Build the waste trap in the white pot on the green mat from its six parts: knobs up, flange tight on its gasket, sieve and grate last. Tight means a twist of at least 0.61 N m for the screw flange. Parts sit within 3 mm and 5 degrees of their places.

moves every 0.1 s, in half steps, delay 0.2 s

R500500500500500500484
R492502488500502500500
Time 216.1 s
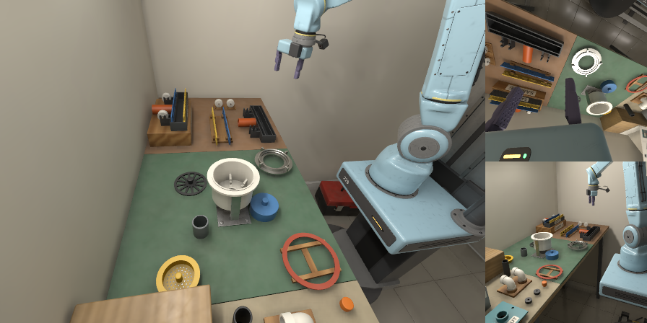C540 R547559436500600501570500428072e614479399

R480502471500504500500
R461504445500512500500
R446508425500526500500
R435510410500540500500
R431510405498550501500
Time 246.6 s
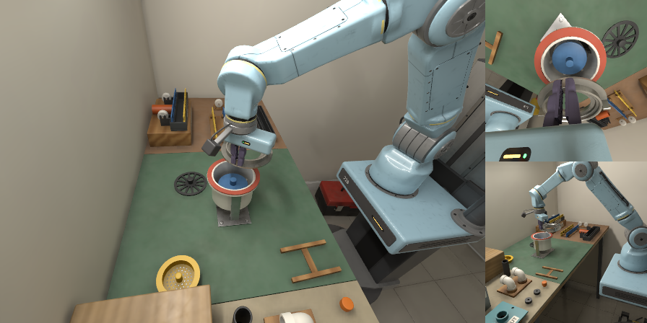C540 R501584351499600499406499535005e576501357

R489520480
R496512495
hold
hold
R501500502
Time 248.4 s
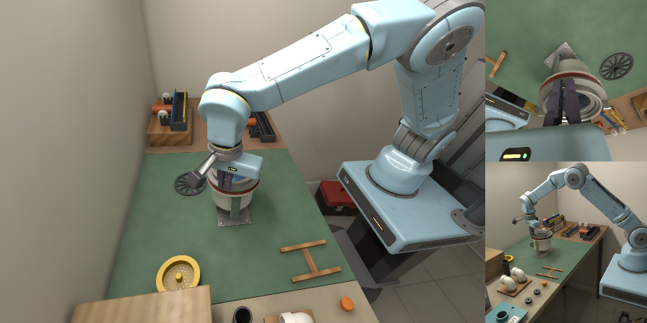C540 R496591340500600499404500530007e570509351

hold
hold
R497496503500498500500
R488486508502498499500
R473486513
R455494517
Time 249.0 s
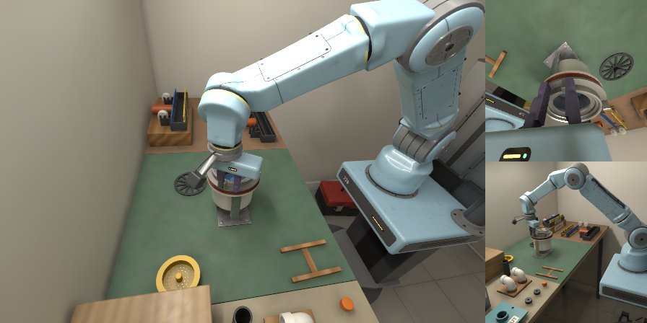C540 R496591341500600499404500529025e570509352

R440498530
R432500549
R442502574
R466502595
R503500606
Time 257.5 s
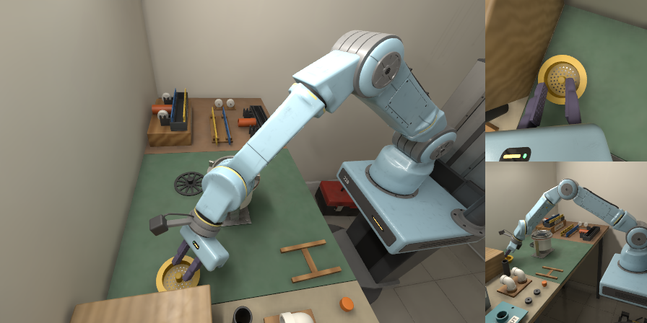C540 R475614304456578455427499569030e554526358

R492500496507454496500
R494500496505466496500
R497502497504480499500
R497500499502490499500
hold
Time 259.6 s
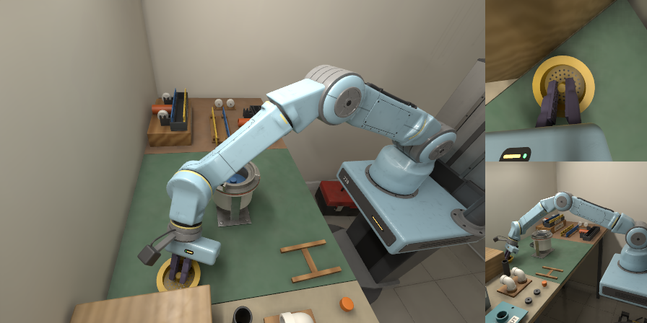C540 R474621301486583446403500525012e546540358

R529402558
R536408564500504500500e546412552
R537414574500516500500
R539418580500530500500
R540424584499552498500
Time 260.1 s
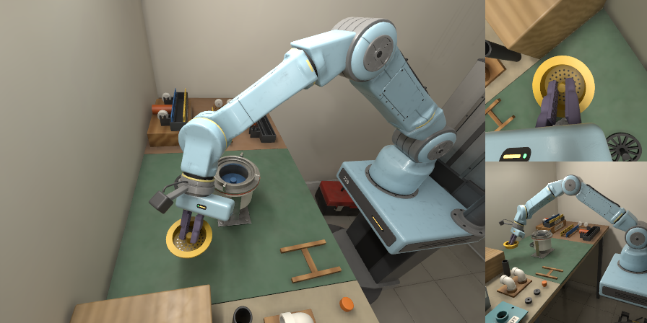C540 R481597313485583446404499526012e556519368

R539432588501568497500
R542442596502574499500
R543454600500576500500
R540482598500572500500
R536514585502564499500
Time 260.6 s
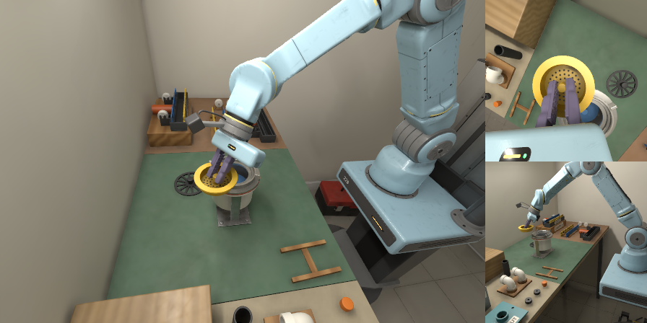C540 R491577337461583460428500570012e580494373

R525542559502550499500
R515554533501532502500
R506550517503518501500
R502534508502510499500
R502516499
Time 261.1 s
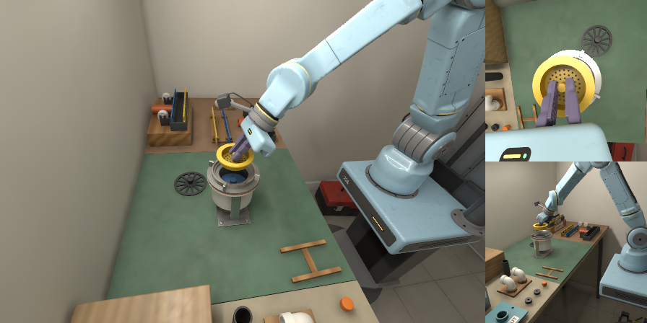C540 R500582356445582485473500596012e590489369

hold
hold
hold
R496512499498500501500
R495524497
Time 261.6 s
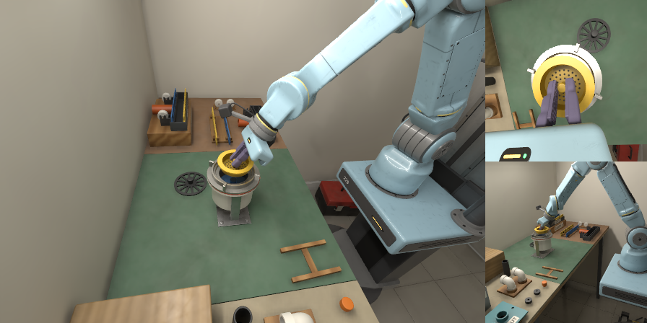C540 R500586357445583488478500598012e588490368

R496532499
R499532498
R502528499
R502520499498500501500
R500512500
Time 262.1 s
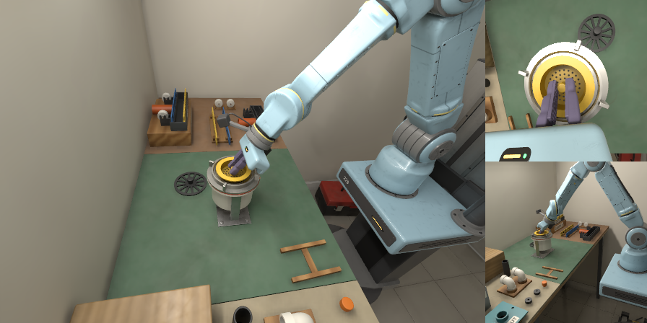C540 R499593357445582487478500598012e583492372

hold
R499502498
hold
R500500500
hold
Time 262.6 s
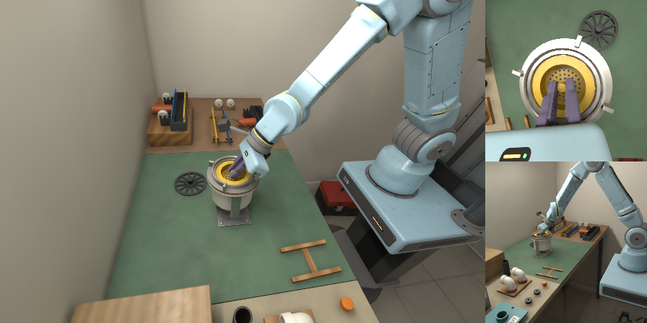C540 R499596357445582487478501598012e581493375

R500500500500500500512
R501500502
R499498503
R499498503
hold
hold
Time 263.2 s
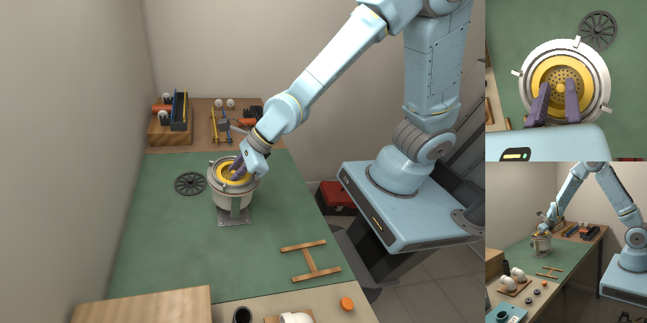C540 R499595357445582487478501598024e581493375

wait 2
R500478500
R497456503500498500500
R484440509500492500500
R465440522500486500512
R448460534500474500500
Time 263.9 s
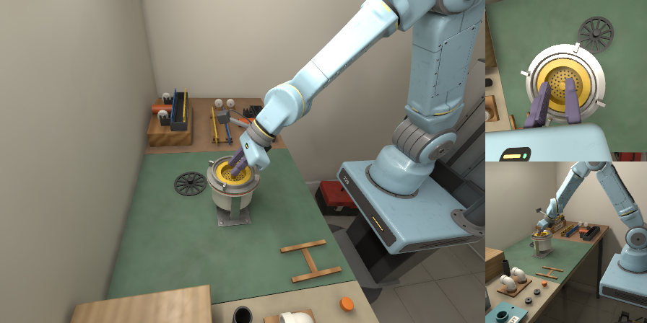C540 R499589358445582486476501597024e584492373

R436484544500466500500
R426502549501460502500e438536562
R424518546497458505500e428548570
R426532545494456506500
R426552545490452509500
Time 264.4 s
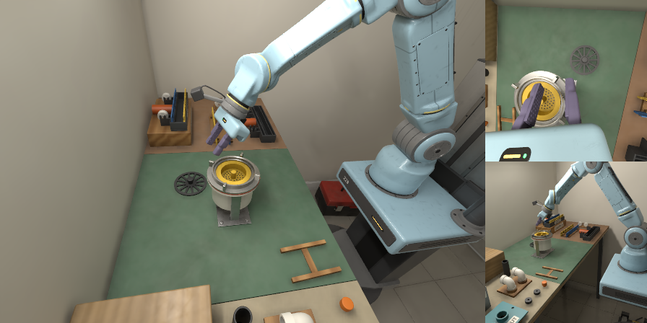C540 R483582368450582471449500586036e578495382

R431570539489450512500
R449584523487452513500
R473590507487456513500
R489582497490468509500
R498570492491480505500
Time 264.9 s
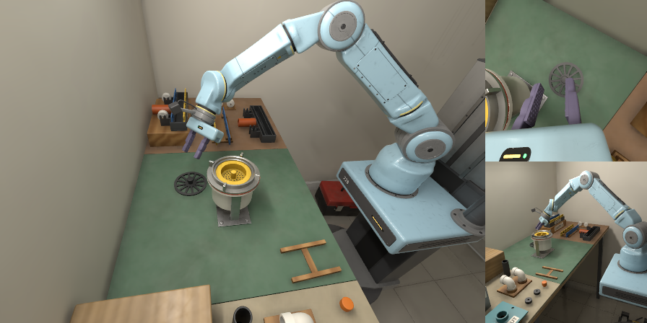C540 R466600377463574444417501556036e556518405

R501546491494488502500
R503530495498494501500
hold
R500504500
hold
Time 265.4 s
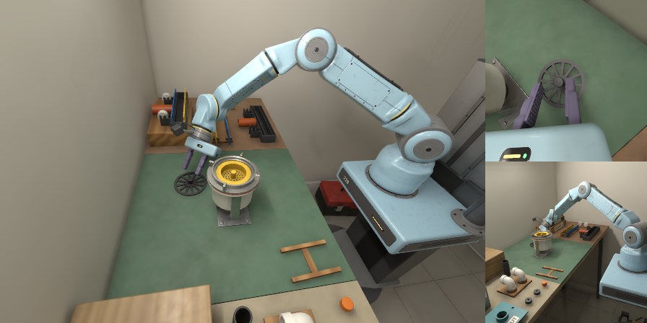C540 R465615375470569435409500542036e548534413

R500500500
R499502498500500500494
R501510489
R501522483503500501500
R501528485
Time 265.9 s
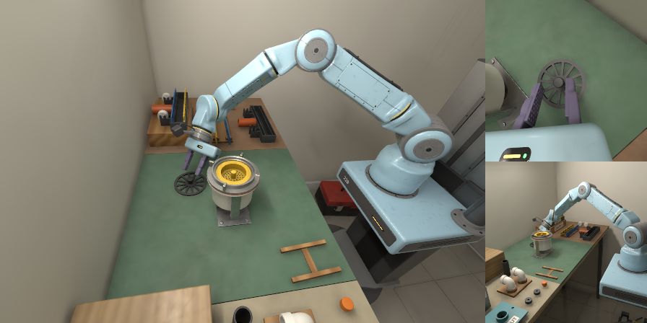C540 R465615375469569435409500543033e548534413

R501530491
R503524495
R501514497500500500483
R502506499
hold
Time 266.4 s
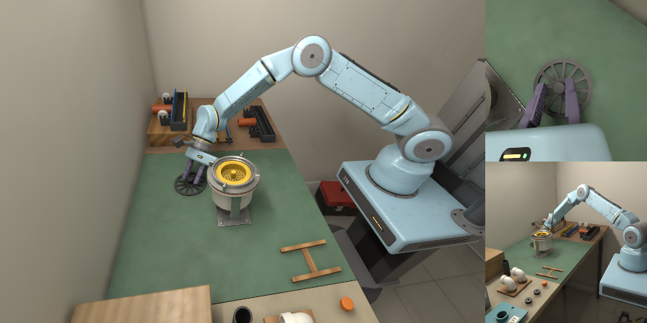C540 R466622372469570436409499542030e546537412

R502500499
R502500499
hold
R500500500500500500490
hold
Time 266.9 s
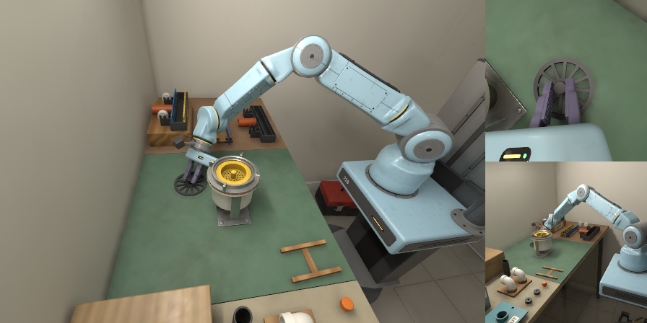C540 R466622372469570436409499543018e546538412

hold
R500478500
R500452500
R500420500
R500400500
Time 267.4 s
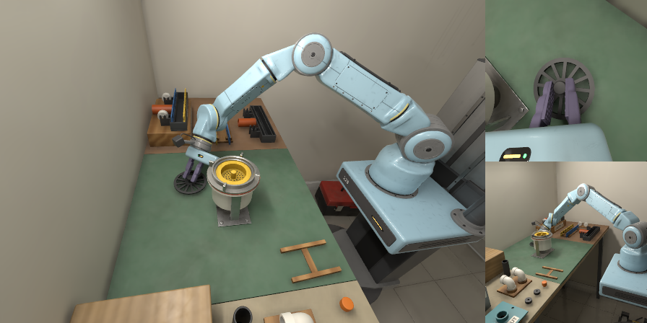C540 R466619372469570436410499543018e547536412

R502386499500502500500
R505386496500506500500
R518398490500524500500
R536414482500542500500
R555440474500552500500e584406466
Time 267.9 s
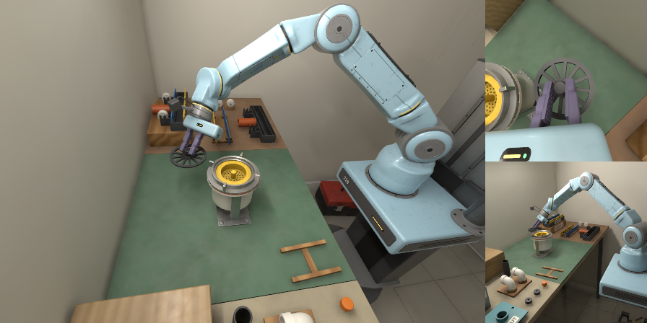C540 R467591372466570437412499547018e555520407

R566466470500556500500
R565486473500550500500
R558496477500542500500
R543506484500534500500
R530506490500522500500e512502555
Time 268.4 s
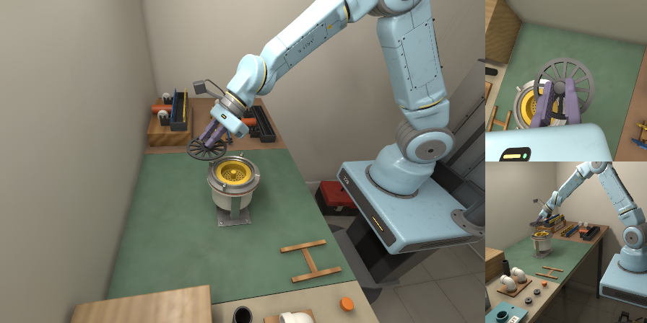C540 R482579364440569459443499582018e576497398

R525504492500518500500e501514575
R523500494500518500500e496520573
R524498490501518502500e497516549
R531506486501522502500e499508521
R544514479499526503500
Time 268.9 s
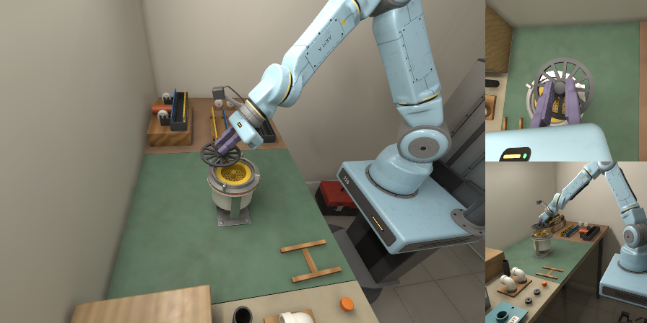C540 R491580362433569473462499593018e579497412

R540518481499522503500
R525518488
R511514494500504500500
R504506499
hold
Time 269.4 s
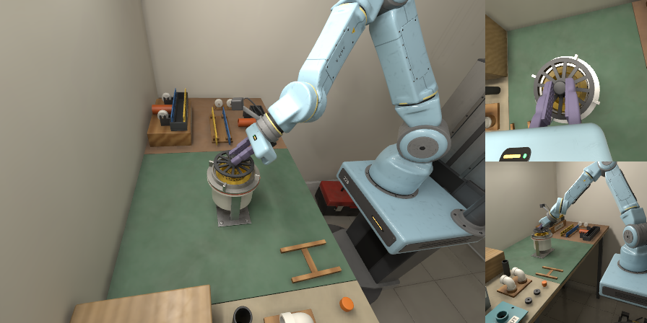C540 R499585358429568484477499597018e578499413

hold
R498502501
R498510501499500498500
R500520500
R499522498
R499520498
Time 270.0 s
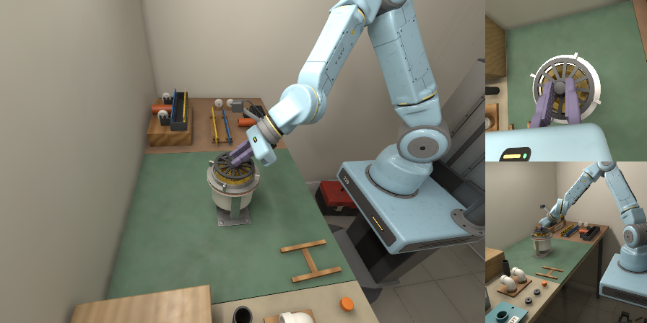C540 R499586358429569485478499598018e577499413

R500512500
hold
hold
hold
R500500500500500500512
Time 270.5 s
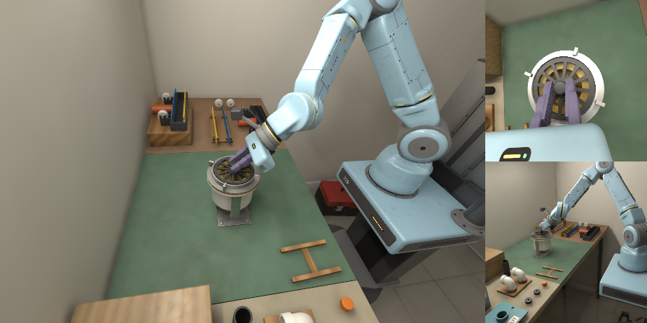C540 R499590358429569485478499598018e574502415

hold
hold
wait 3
R498492501
R499476503
R506452504501500497540e541462485
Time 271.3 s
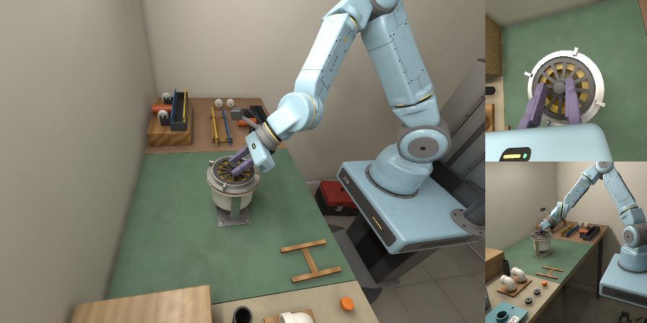C540 R499590358429569485478499598030e574502415

R517428507501500497540e569444473
R530424507500500500540
R539438509500500500533
R536458507
R527474506
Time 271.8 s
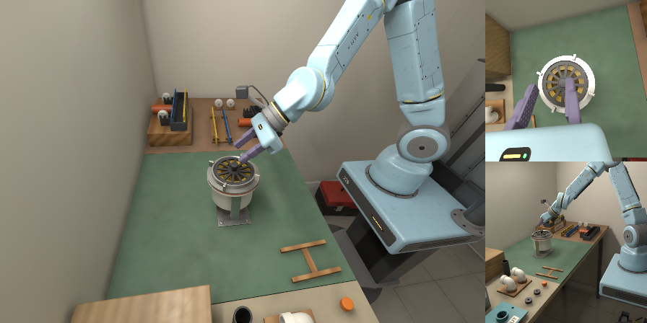C540 R503576359430569485478499598051e588491409

R514486504
hold
hold
hold
hold
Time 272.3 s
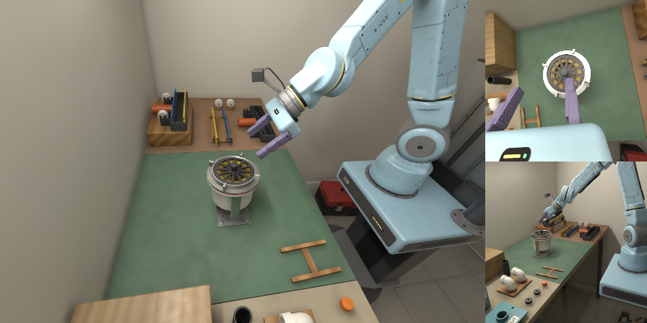C540 R509569360430569485478500598072e599485405

hold
hold
hold
hold
hold
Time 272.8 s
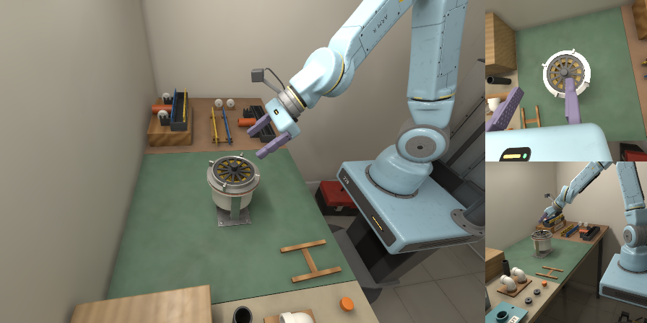C540 R509569360430570485478499598072e599485405

hold
hold
hold
hold
hold
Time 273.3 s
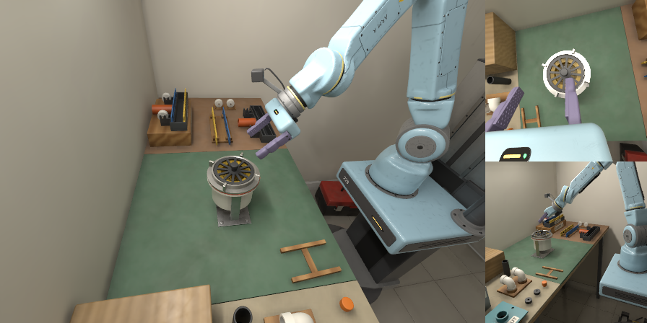C540 R509569360430570485478499598072e599485405

done
